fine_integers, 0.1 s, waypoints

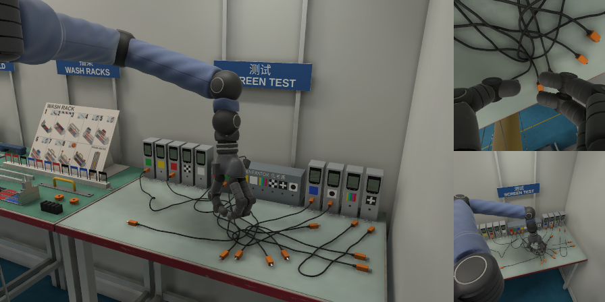R 258 -708 81, -24 -2 -97, -81 -55 21, 22, tips 0 -23 159, 15 21 160, -15 22 160. Base. Camera -601 -590 543, 95 -12 -30, -12 -99 2
25849,-70807,8066,26375,-14119,-3056,2242,0,-2344,15872,1517,2145,16007,-1517,2151,16020,0,0,0

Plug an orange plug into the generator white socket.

22508,-70017,6727,27598,-11051,-2797,2253,0,-2426,15913,1517,2195,15976,-1517,2168,16019,1,5,7
